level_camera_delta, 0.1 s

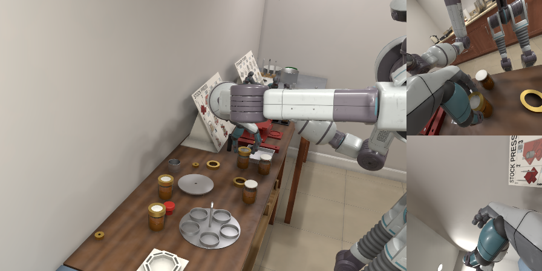R 285 472 1564, -13 -71 -70, -98 0 18, 81, tips 21 7 153, 34 108 154, 10 109 154. L 237 773 1490, 1 100 1, -99 1 -13, 50, tips 22 -21 153, 34 -92 154, 9 -91 154. Base. Camera 862, 3 43 90, 100 -7 0

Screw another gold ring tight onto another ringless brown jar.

R500500500500500500501t500501500m500500500 L501505500499542501485t502473495i499513498m500512497 B500500500
